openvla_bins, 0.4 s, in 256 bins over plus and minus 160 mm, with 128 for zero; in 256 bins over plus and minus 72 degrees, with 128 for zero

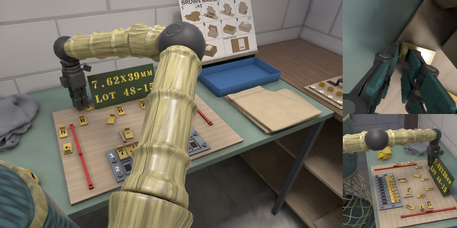R -370 -47 1019, -2 79 61, 69 45 -57, 16. Base. Camera 632, 2 -79 -61

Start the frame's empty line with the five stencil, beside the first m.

128 128 128 128 128 128 0 128 128 128
